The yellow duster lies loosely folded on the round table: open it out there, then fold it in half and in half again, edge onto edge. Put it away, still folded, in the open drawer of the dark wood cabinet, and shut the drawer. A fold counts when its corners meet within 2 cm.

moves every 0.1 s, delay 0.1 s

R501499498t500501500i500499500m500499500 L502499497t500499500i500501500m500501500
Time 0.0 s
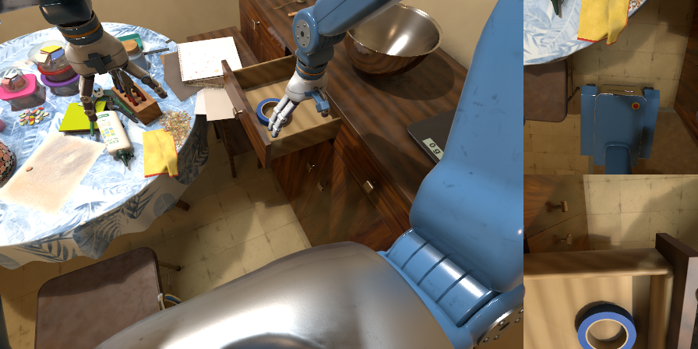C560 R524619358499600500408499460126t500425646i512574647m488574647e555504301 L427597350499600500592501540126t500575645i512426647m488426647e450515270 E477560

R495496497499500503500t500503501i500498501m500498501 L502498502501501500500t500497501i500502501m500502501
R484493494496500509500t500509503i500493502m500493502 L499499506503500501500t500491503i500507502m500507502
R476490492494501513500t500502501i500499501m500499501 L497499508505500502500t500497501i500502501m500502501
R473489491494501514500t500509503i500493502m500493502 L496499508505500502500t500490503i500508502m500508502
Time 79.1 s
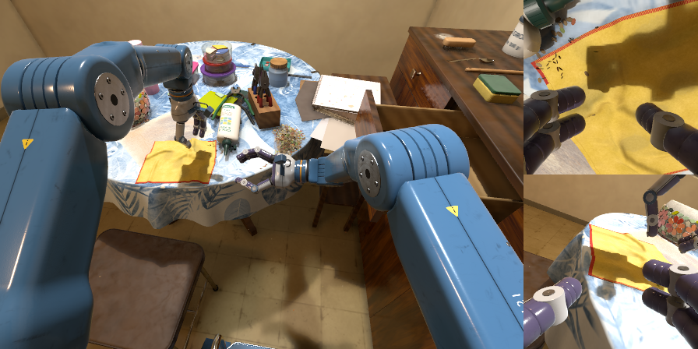C548 R486622367403515518512466593044t500470645i512531647m488531647e543553298 L448618394498600505467504406035t500526645i512474646m488474646e444536309 E509547

R501492509482503504500t500500501 L502494490498482499500t500496500i500504500m500503500
R501493509481503504500 L502494490498482499500t500489497i500509498m500509498
R500493508482502504500i500499500m500499500 L502494489498483498500t500498500i500502500m500502500
R500495505489502502500t500500499 L501495492499489499500t500491497i500508498m500508498
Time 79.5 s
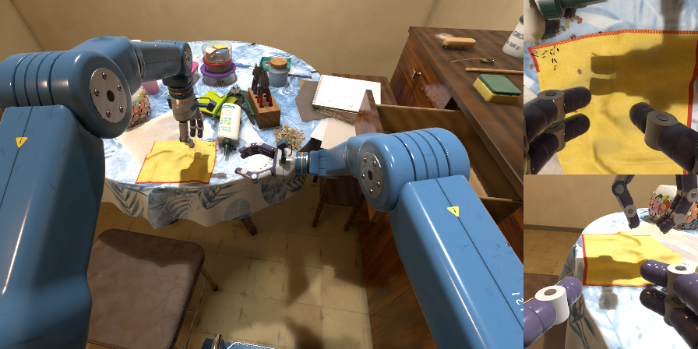C548 R487619372403514518517494598042t500470646i512530647m488530647e545555299 L450616391499600501493501400021t500519644i512480645m488480645e444534308 E509547

Lt500504502i500499501m500499501
R499498497500500500500 Lt500497500i500503500m500503500
Lt500505502i500497501m500498501
Lm500498501
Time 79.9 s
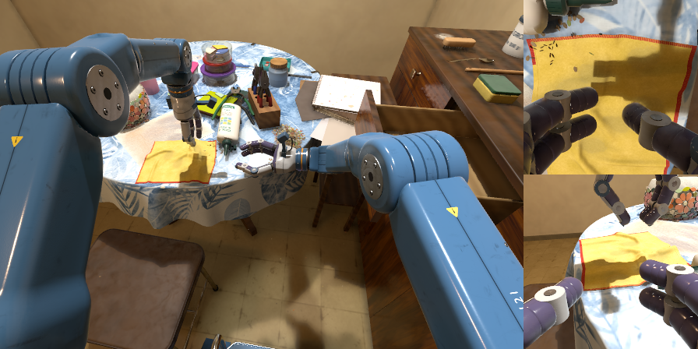C548 R487619374403514518518500598042t500470645i512529647m488529647e545556299 L450615391499600500499500400018t500518644i512482646m488482646e444534308 E509547

hold
hold
hold
L499500497
hold
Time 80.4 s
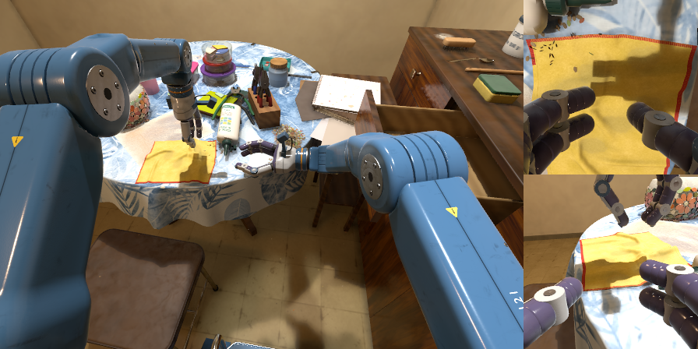C548 R487619374403514518518500598042t500470645i512529647m488529647e545556299 L450615391499600500499500400023t500521645i512480646m488480646e444534308 E509547

hold
hold
L501517497501499500500
L502535498
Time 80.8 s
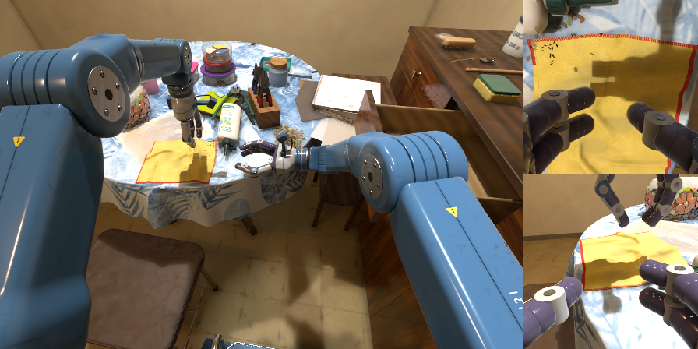C548 R487619374403514518518500598042t500470645i512529647m488529647e545556299 L450616391499600501499501400024t500521645i512480646m488480646e445535309 E509547

L502542499502499500500
L501538499
L501527497
L500515496501499500500
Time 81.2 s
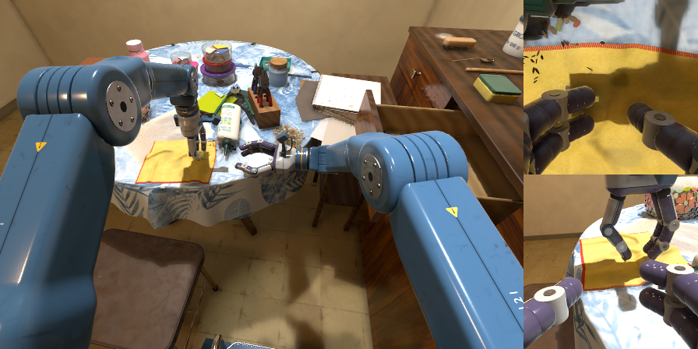C548 R487619374403514518518500598042t500470645i512529647m488529647e545556299 L451633392499600502500502400024t500521645i512480646m488480646e446542312 E509547

L499505496
hold
hold
L499503497t500502501
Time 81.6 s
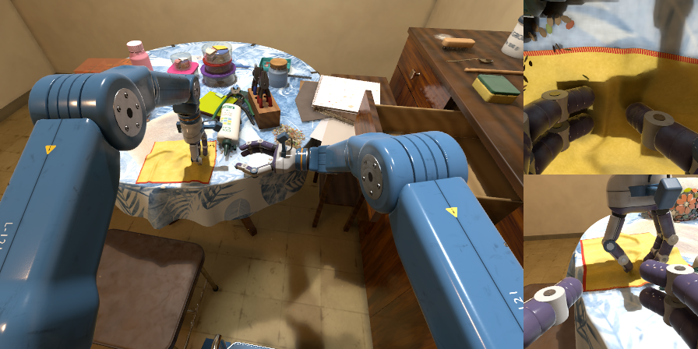C548 R487619374403514518518500598042t500470645i512529647m488529647e545556299 L451635392499600502500502400023t500520645i512480646m488480646e445543313 E509547

hold
Lt500502502
Lm500501501
Lt500499500i500502500m500502500
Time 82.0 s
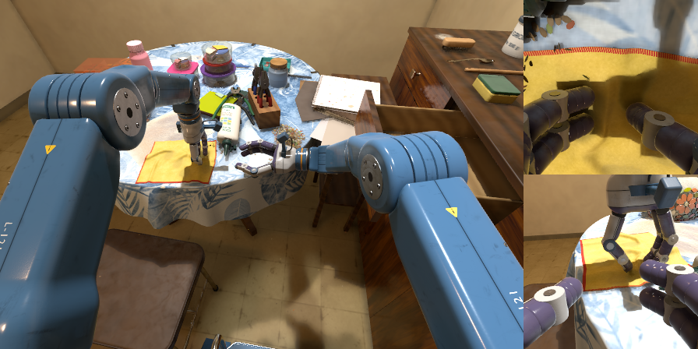C548 R487619374403514518518500598042t500470645i512529647m488529647e545556299 L451634392499600502500502400023t500520645i512480646m488480646e445543313 E509547

L499504497501500500500t500492498i500507499m500507498
Lt500486495i500511497m500512496
Lt500487495i500510497m500511496
L499502497t500490496i500508497m500509497
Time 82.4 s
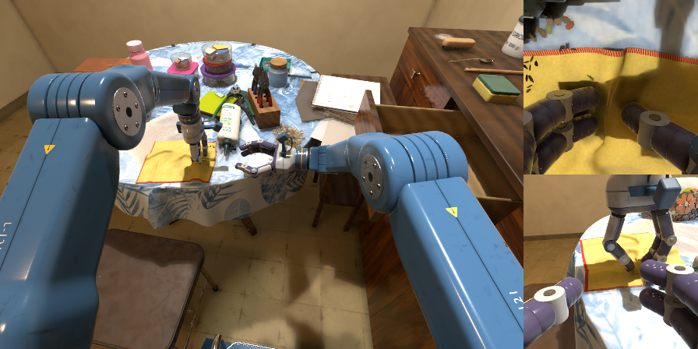C548 R487619374403514518518500598042t500470645i512529647m488529647e545556299 L451635392499600503500503400006t500511642i512488644m488488644e445542313 E509547

L499501496501500500500i500506499m500506499
Lt500497500
Lt500497500
Li500503500m500503500
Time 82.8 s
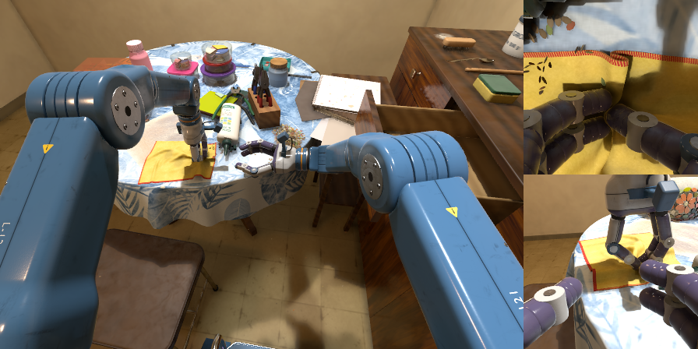C548 R487619374403514518518500598042t500470645i512529647m488529647e545556299 L451635392500600504500504400000t500506640i512493643m488493643e445542312 E509547

Lt500495499i500504499m500505499
hold
Lt500494498i500505499
Lm500506499
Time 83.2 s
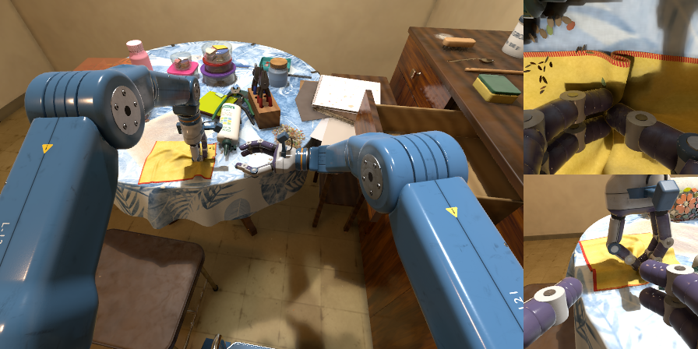C548 R487619374403514518518500598042t500470645i512529647m488529647e545556299 L451635392500600504500504400000t500505641i512493644m488493644e445542312 E509547

Lm500506498
Lt500494497i500506498
Lt500493497m500506498
L499501496
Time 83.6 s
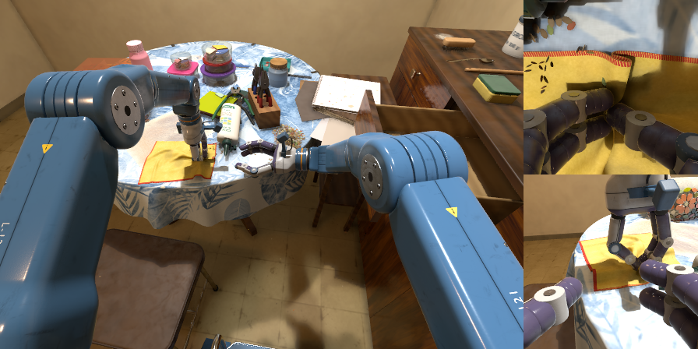C548 R487619374403514518518500598042t500470645i512529647m488529647e545556299 L451635392500600504500504400000t500505642i512494644m488494644e445542312 E509547

hold
Lm500507498
Li500506498
hold
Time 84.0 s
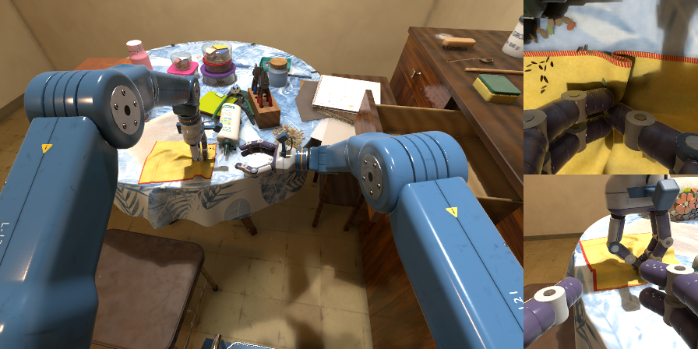C548 R487619374403514518518500598042t500470645i512529647m488529647e545556299 L451635392500600504500504400000t500505642i512494644m488494644e445541312 E509547

hold
Lt500492497m500507497
Li500507498
hold
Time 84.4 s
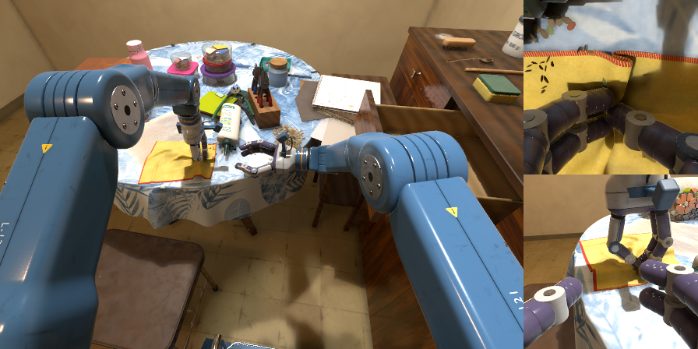C548 R487619374403514518518500598042t500470645i512529647m488529647e545556299 L451635392500600504500504400000t500505642i512494644m488494645e445541312 E509547

hold
Lt500492496m500508497
hold
hold
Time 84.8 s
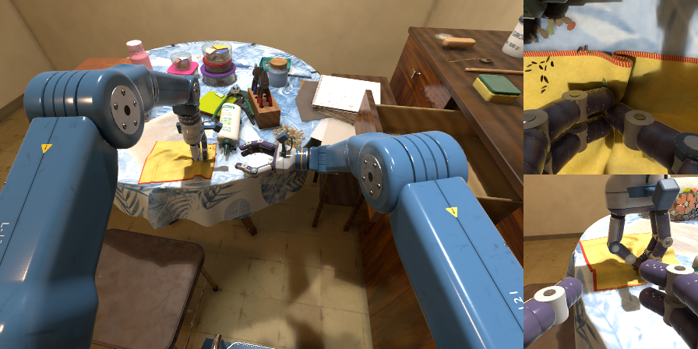C548 R487619374403514518518500598042t500470645i512529647m488529647e545556299 L451635392500600504500504400000t500505643i512494645m488494645e445541312 E509547

hold
Lt500491496
hold
Li500508497
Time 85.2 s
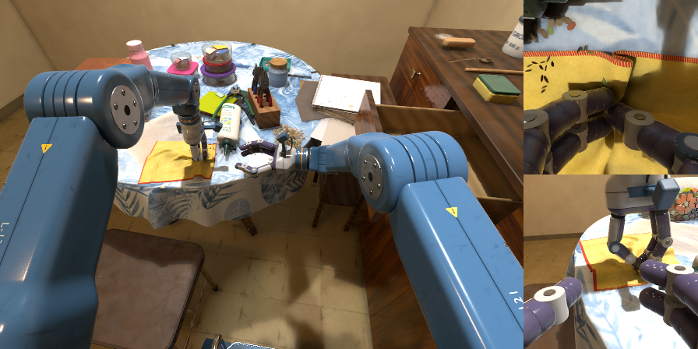C548 R487619374403514518518500598042t500470645i512529647m488529647e545556299 L451635392500600504500504400000t500505643i512494645m488494645e445541312 E509547

hold
hold
hold
hold
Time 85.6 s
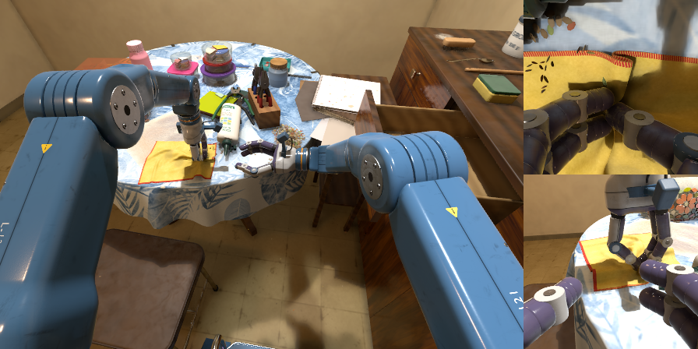C548 R487619374403514518518500598042t500470645i512529647m488529647e545556299 L451635392500600504500504400000t500505643i512494645m488494645e445541312 E509547

hold
hold
hold
hold
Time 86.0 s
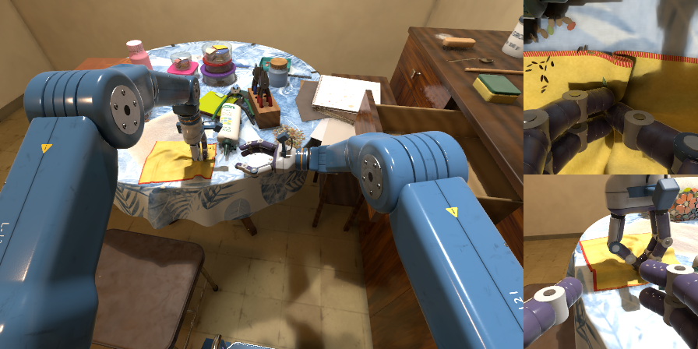C548 R487619374403514518518500598042t500470645i512529647m488529647e545556299 L451635392500600504500504400000t500505643i512494645m488494645e445541312 E509547

hold
hold
hold
hold
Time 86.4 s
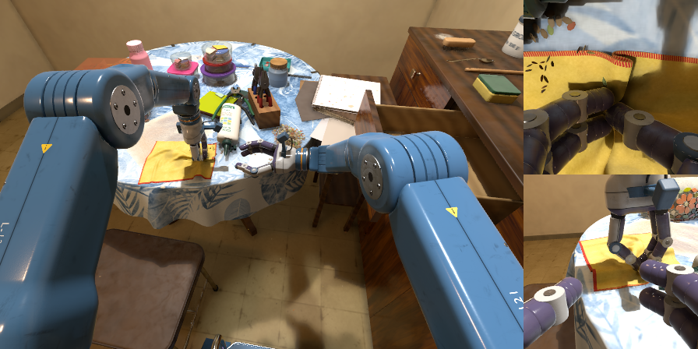C548 R487619374403514518518500598042t500470645i512529647m488529647e545556299 L451635392500600504500504400000t500505643i512494645m488494645e445541312 E509547

hold
L499496497
L499490496
L500484496499500500500
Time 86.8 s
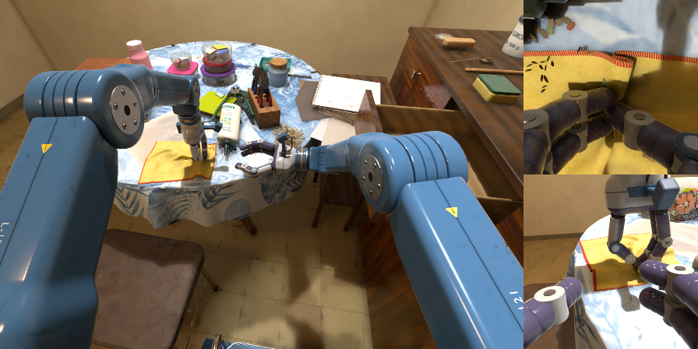C548 R487619374403514518518500598042t500470645i512529647m488529647e545556299 L451634392500600504500504400000t500505643i512494645m488494645e445540312 E509547

L501480494498501500500
L503478494498501500500
L503479494498501500500
L501487494
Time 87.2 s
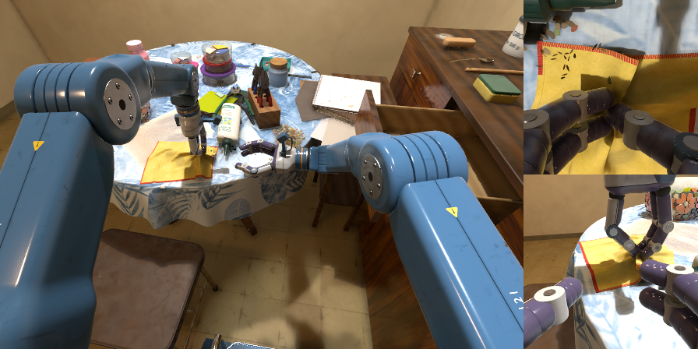C548 R487619374403514518518500598042t500470645i512529647m488529647e545556299 L452626391500600502499502400000t500505643i512494645m488494645e446537310 E509547

L500495496499500500500
hold
hold
L499499496
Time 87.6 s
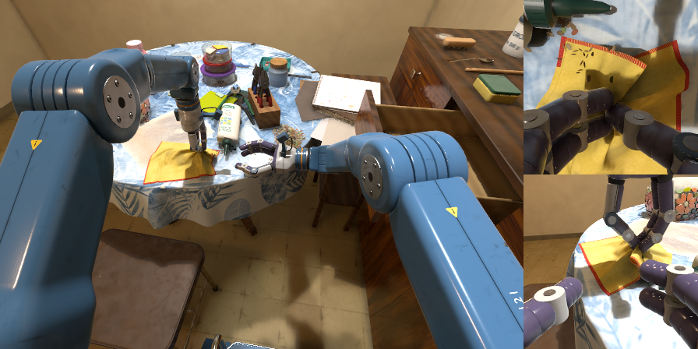C548 R487619374403514518518500598042t500470645i512529647m488529647e545556299 L453624391500600500499500400000t500505643i512494645m488494645e446538310 E509547

hold
hold
hold
hold
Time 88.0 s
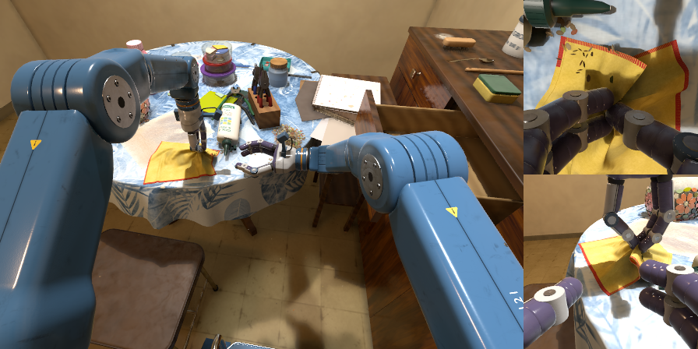C548 R487619374403514518518500598042t500470645i512529647m488529647e545556299 L452624391500600500499500400000t500505643i512494645m488494645e446537310 E509547

hold
hold
hold
hold
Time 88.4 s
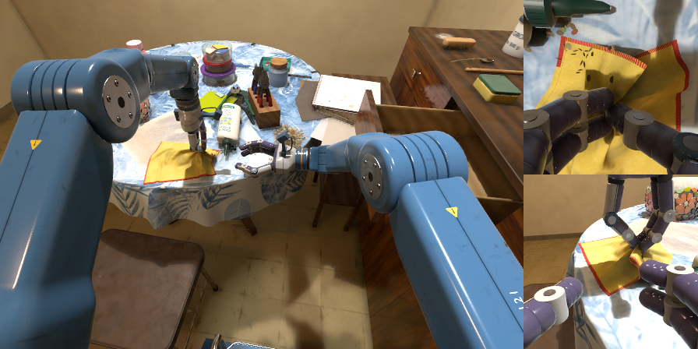C548 R487619374403514518518500598042t500470645i512529647m488529647e545556299 L452624391500600500499500400000t500505643i512494645m488494645e446537310 E509547

hold
hold
L504493492500494500500
L509486487500488500500
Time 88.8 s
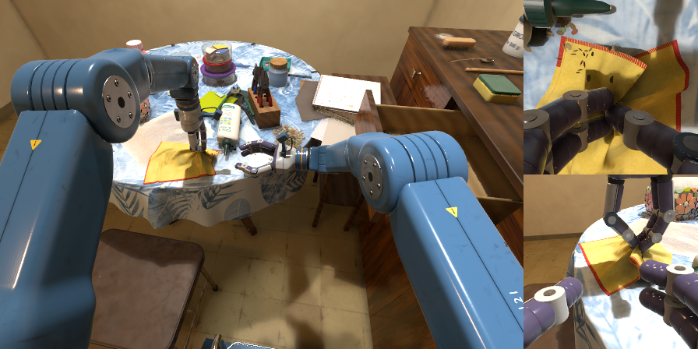C548 R487619374403514518518500598042t500470645i512529647m488529647e545556299 L453624390500600500499500400000t500505643i512494645m488494645e446536310 E509547

L512482485501486500500
L513482485501486500500
L512483486500486500500
L510484487500486500500
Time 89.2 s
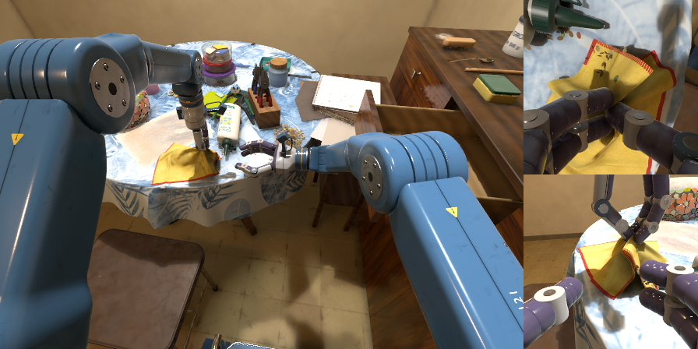C548 R487619374403514518518500598042t500470645i512529647m488529647e545556299 L458617386500600501519501402000t500505643i512494645m488494645e449528305 E509547

L506490491500491500500
L502495495
hold
hold
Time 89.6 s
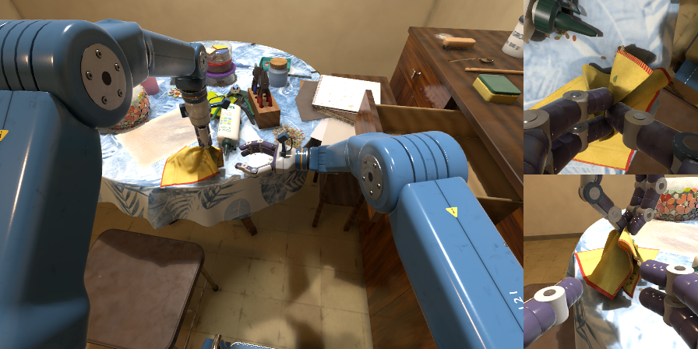C548 R487619374403514518518500598042t500470645i512529647m488529647e545556299 L460614383499600501530501405000t500505643i512494645m488494645e450526303 E509547

hold
hold
hold
hold
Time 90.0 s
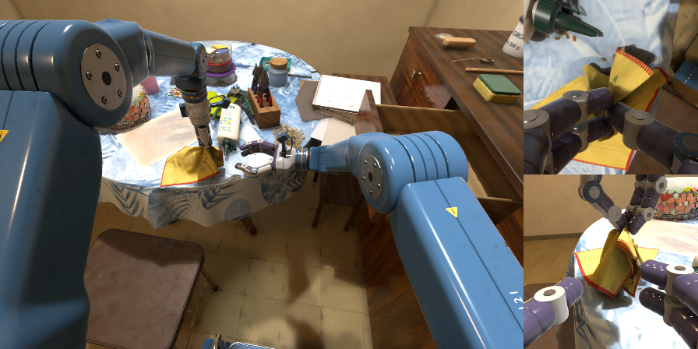C548 R487619374403514518518500598042t500470645i512529647m488529647e545556299 L460614383499600501530501404000t500505643i512494645m488494645e450526303 E509547

hold
hold
hold
hold
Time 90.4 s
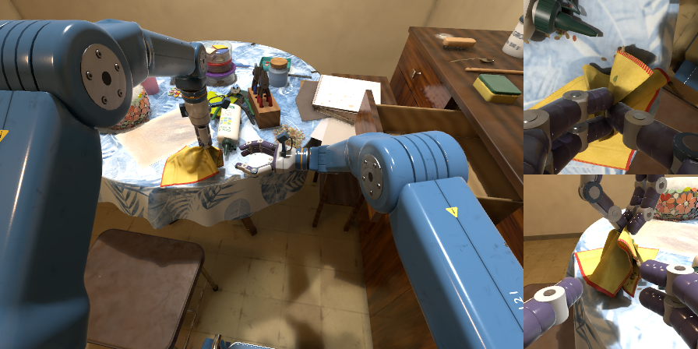C548 R487619374403514518518500598042t500470645i512529647m488529647e545556299 L460614383499600501530501404000t500505643i512494645m488494645e450526303 E509547

hold
hold
hold
hold
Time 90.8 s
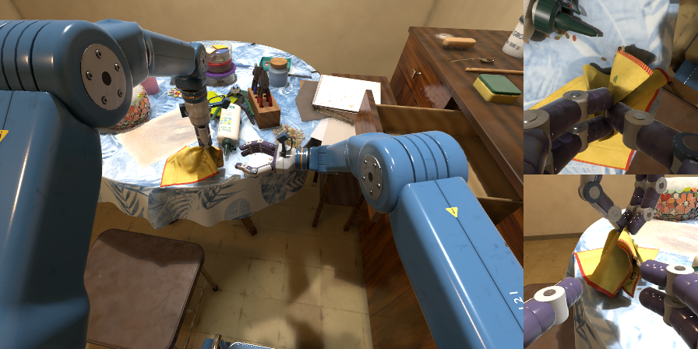C548 R487619374403514518518500598042t500470645i512529647m488529647e545556299 L460614383499600501530501404000t500505643i512494645m488494645e450526303 E509547

hold
hold
hold
hold
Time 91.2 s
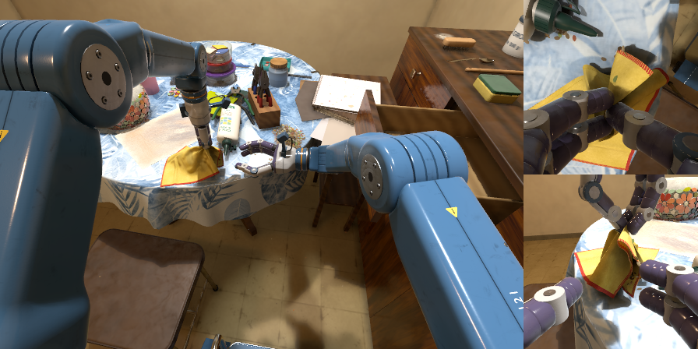C548 R487619374403514518518500598042t500470645i512529647m488529647e545556299 L460614383499600501530501404000t500505643i512494645m488494645e450526303 E509547

hold
hold
hold
hold
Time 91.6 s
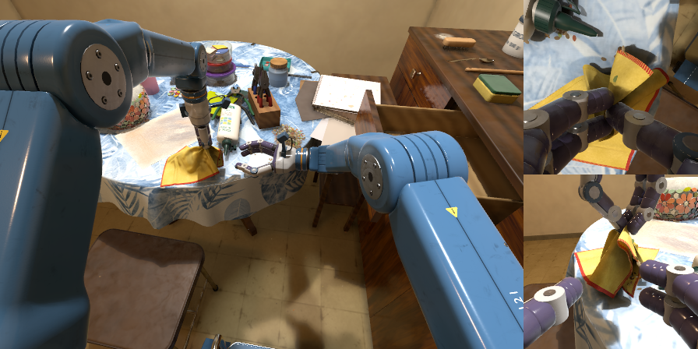C548 R487619374403514518518500598042t500470645i512529647m488529647e545556299 L460614383499600501530501404000t500505643i512494645m488494645e450526303 E509547

hold
hold
hold
hold
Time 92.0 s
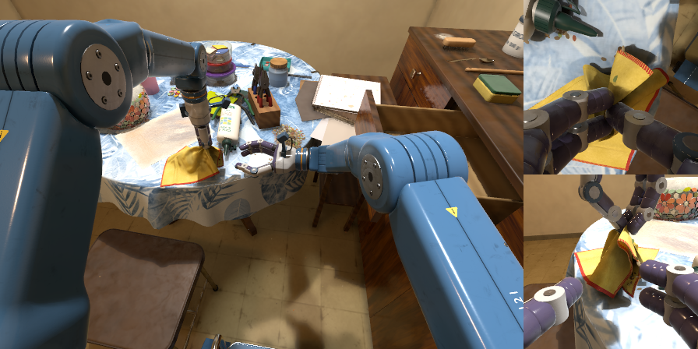C548 R487619374403514518518500598042t500470645i512529647m488529647e545556299 L460614383499600501530501404000t500505643i512494645m488494645e450526303 E509547

hold
hold
hold
hold
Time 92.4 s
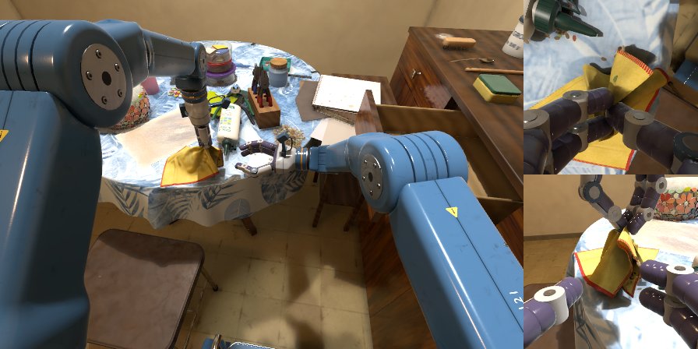C548 R487619374403514518518500598042t500470645i512529647m488529647e545556299 L460614383499600501530501404000t500505643i512494645m488494645e450526303 E509547

R496498499507499500500i500499500m500499500
R492498502514498499500
R490498503517498498500t500504499i500497499m500497499
R490497502517498498500t500499500i500499500m500499500
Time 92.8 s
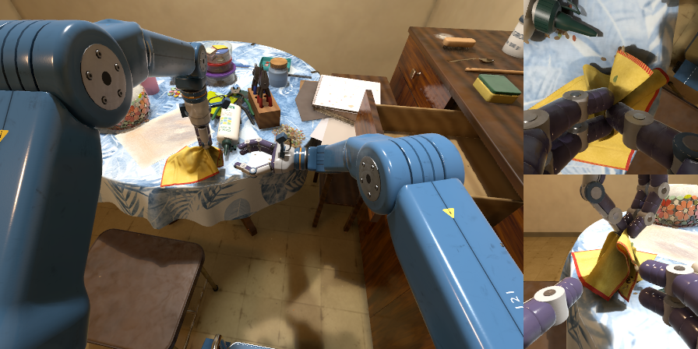C548 R485619375402513518516487598042t500470645i512529647m488529647e544558299 L460614383499600501530501404000t500505643i512494645m488494645e450526303 E509547

R489497502517498498500t500503500i500497500m500497500
R489498502517498498500t500499500i500501500m500501500
R490498502518498498500t500503500i500498500m500498500
R490498501517498498500t500500501i500501500m500501500
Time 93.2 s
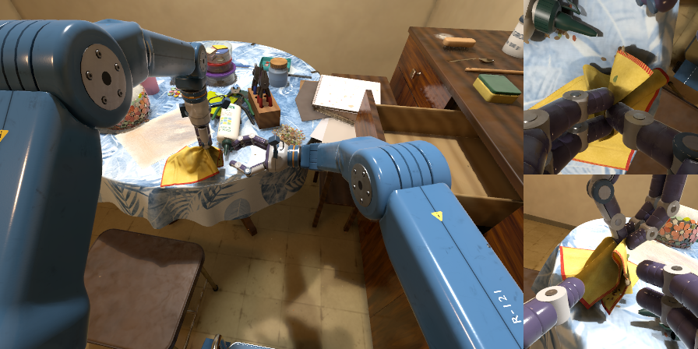C548 R481619378402512518512463592038t500472645i512527646m488527646e543562300 L460614383499600501530501404000t500505643i512494645m488494645e450526303 E509547

R489497501515498499500
R488497500512498499500
R486498499507499499500
R484497498502500500500
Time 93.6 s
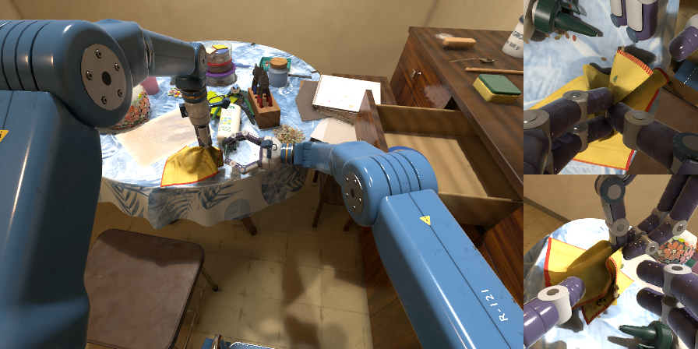C548 R476619380402511517509445583038t500472646i512527646m488527646e541566300 L460614383499600501530501404000t500505643i512494645m488494645e450526303 E509547

R483497497
R485497497
R490497495
hold
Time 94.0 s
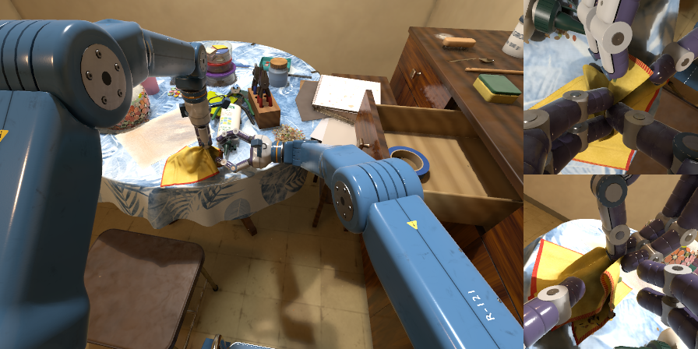C548 R470618382402511517509445583038t500472646i512527646m488527646e538570300 L460614383499600501530501404000t500505643i512494645m488494645e450526303 E509547

hold
hold
hold
hold
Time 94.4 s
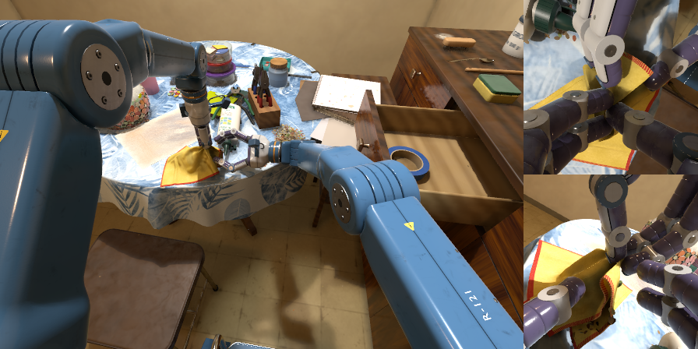C548 R469618382402511518509445583039t500472646i512527646m488527646e538569300 L460614383499600501530501404000t500505643i512494645m488494645e450526303 E509547

R501497493
hold
hold
hold
